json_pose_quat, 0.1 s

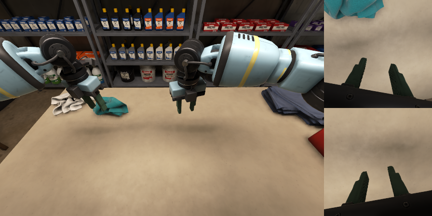R 525 -91 984, 1 -8 -100, 20 -98 8, 39. L 520 243 1002, 1 -13 -99, -33 -94 12, 46. Base. Head 0 46. Camera 184 1 1338, 70 0 -72, 0 -100 0
{"right": {"position": [0.525, -0.091, 0.984], "rotation": [0.042, 0.994, 0.098, -0.001], "gripper": 0.039}, "left": {"position": [0.520, 0.243, 1.002], "rotation": [0.062, 0.984, -0.167, 0.013], "gripper": 0.046}, "base": [0.000, 0.000, 0.000], "head": [0.002, 0.799]}

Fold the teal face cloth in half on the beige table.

{"right": {"position": [0.524, -0.091, 0.984]}, "base": [0.004, 0.027, 0.000]}
